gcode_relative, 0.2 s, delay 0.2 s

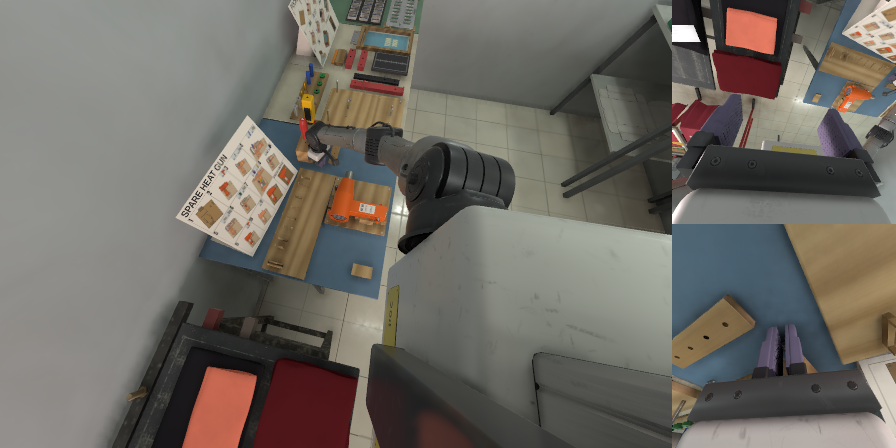R 351 -667 863, 1 0 -100, 42 91 0, 8. L 454 118 1521, 0 0 -100, 0 -100 0, 94. Base. Head -80 69. Camera 170 -55 1711, 6 -36 -93, -98 -17 0

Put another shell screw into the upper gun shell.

T1 G91 G1 X-0.3 Y1.1 Z18.3 A-0.1 B0.2 C-0.5 S0.0
